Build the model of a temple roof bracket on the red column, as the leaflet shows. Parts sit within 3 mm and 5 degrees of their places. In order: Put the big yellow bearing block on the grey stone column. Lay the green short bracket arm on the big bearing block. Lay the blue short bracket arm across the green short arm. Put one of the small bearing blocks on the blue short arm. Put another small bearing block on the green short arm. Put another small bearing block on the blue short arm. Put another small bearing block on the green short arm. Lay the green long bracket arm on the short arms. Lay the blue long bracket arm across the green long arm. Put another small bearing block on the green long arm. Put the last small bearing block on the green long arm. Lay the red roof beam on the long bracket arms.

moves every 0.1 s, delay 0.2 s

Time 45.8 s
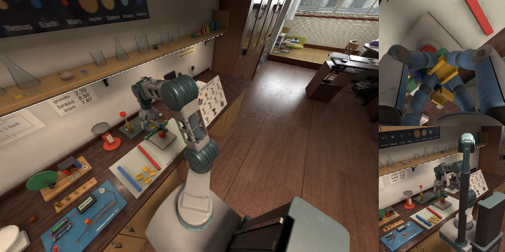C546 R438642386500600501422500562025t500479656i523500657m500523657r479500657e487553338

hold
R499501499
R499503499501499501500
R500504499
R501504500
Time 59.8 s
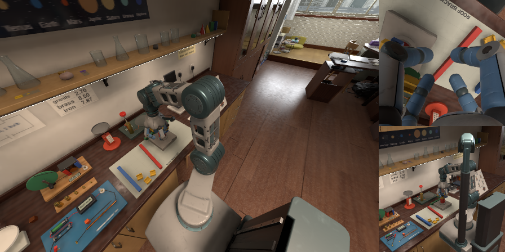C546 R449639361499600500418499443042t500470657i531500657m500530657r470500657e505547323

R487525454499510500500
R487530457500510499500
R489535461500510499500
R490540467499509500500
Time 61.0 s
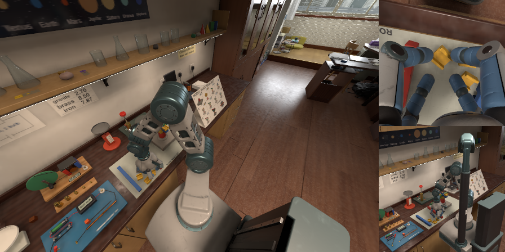C546 R440674329500600500405501469042t500470657i531500657m500530657r470500657e482551323

R499509500
R499517500
R500520500
R501519500t500505500i496500500m500495500r504500500
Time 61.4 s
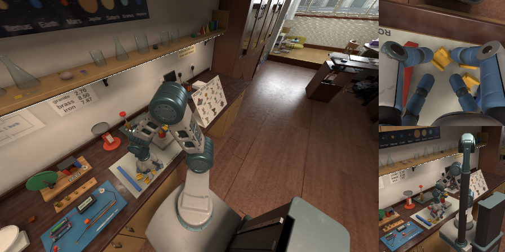C546 R440678329500600500405500469042t500470657i531500657m500530657r470500657e479552323

R501513500
R500507500t500505500i496500500
R500503500t500505500i496500500m500495500r504500500
R500501500t500505500i496500500m500495500r504500500
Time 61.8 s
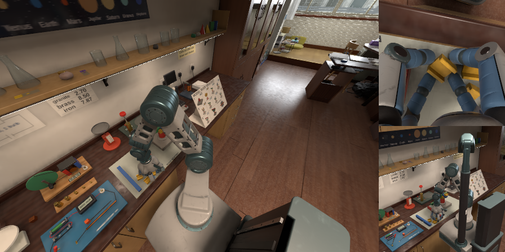C546 R440684329500600500405500469033t500475657i527500657m500526657r473500657e474555324

Rt500501500i496500500m500500501r504500500
Ri496500500m500501499r499500500
Rt500508496i492500496m500489495r508500496
Rt500518491i477500488m500473486r524500488
Rt500521489i473500484m500469483r529500484
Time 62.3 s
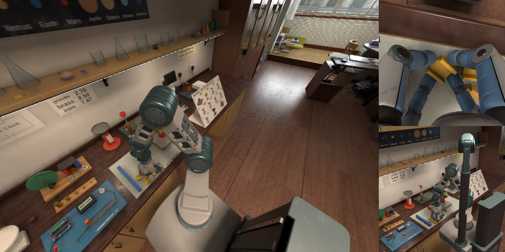C546 R440684329500600500405500469030t500476658i524500658m500525658r475500657e473555324

hold
hold
R500490500i473500484m500469482r529500483
R500478500t500520490i472500484
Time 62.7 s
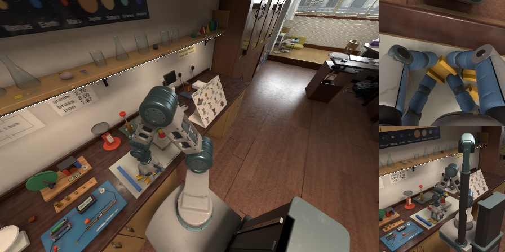C546 R440684329500600500405500469026t500478657i522500656m500523657r477500656e473555324

R500466501500498500500t500521489i472500483m500468481r530500482
R500459504500497500500t500523487i468500480m500465478r533500479
R502454512500495500500t500526485i465500476m500461474r537500475
R504453521500493500500i464500476
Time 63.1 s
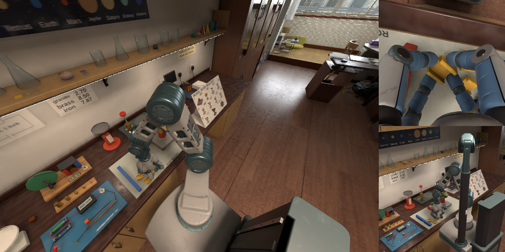C546 R440673330500600501406500467025t500479657i522500656m500523657r477500656e485550322

R506457530500492500500
R506462536500491499500
R507467541500490499500
R508471545500489500500
